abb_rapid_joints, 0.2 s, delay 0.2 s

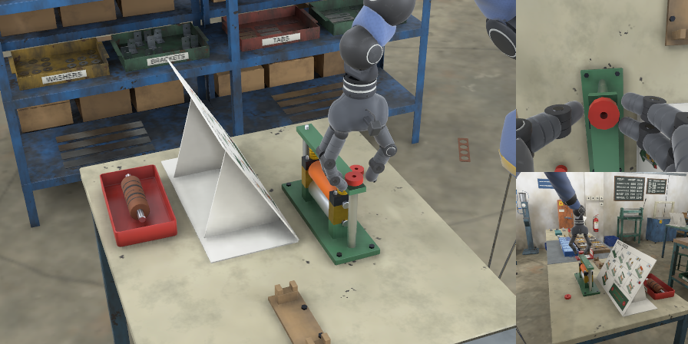R joints 149 13 -141 116 -38 39 -159, 660 -57 187, 1 0 -100, 96 -28 1, 41, tips 0 -33 177, 15 31 178, -15 31 178. Torso joints 517. Base. Camera 1438 1013 1034, -39 -75 -54, -87 48 -3
MoveAbsJ [149.4,13.1,-140.9,116.2,-37.8,38.6,-159.1], vmax, fine, tool0;
g_MoveTo 41.4;
Set_thumb [0.0,-32.7,176.7];
Set_index [15.2,31.5,178.2];
Set_middle [-15.2,31.0,177.7];
Set_torso [516.9];
Set_base [0.0,0.0,0.0];

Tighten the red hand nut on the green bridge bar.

MoveAbsJ [148.8,13.8,-139.8,116.2,-39.3,38.4,-159.2], vmax, fine, tool0;
g_MoveTo 17.9;
Set_thumb [0.0,-20.7,176.7];
Set_index [15.2,19.5,178.2];
Set_middle [-15.2,20.0,177.7];
Set_base [0.1,0.0,0.0];
